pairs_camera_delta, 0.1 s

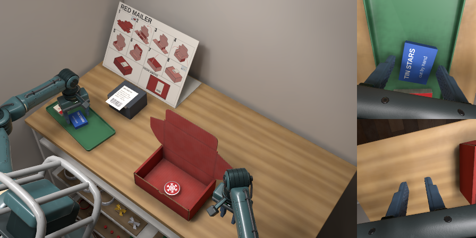R 156 301 1343, -2 65 76, -80 -46 38, 29. L -404 -11 1735, -2 65 76, -85 40 -36, 72. Base. Camera 2141, 1 -64 -76

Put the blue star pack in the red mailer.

R: position x=+0 y=+0 z=+0 | L: position x=+0 y=+10 z=+12 rotation rx=+0.1 ry=+0.0 rz=+0.0 | base forward=+0 left=+0 turn_left=+0.0
